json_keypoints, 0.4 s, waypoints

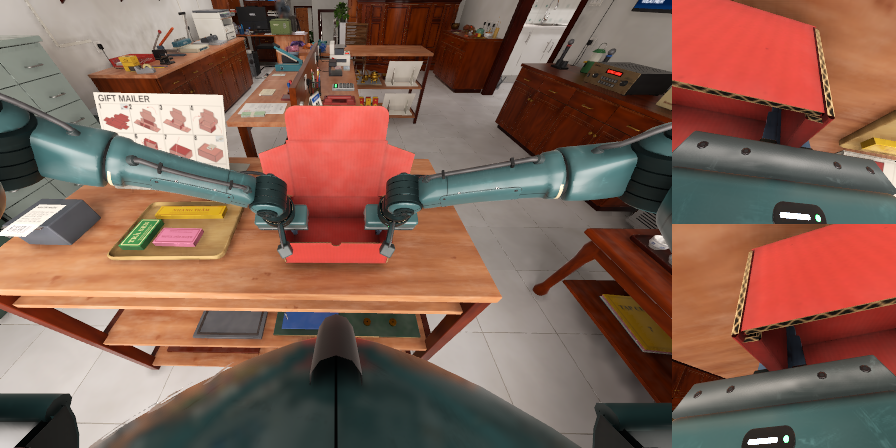R 516 -121 43, 43 0 -90, 1 100 0, 9. L 517 119 43, 45 0 -90, 0 100 0, 9. Base. Head 0 46. Camera 110 0 480, 70 0 -71, 0 -100 0
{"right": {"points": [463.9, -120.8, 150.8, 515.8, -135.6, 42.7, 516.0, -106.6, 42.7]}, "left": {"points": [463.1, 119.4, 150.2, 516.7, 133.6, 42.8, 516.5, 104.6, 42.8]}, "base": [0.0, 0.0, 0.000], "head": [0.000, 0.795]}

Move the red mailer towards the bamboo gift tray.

{"right": {"points": [463.7, -120.6, 150.7, 515.6, -130.6, 42.5, 515.7, -110.6, 42.6]}, "left": {"points": [461.7, 118.6, 150.1, 515.9, 128.9, 43.1, 515.9, 108.9, 43.0]}, "base": [-13.4, 30.6, -0.003], "head": [0.001, 0.781]}
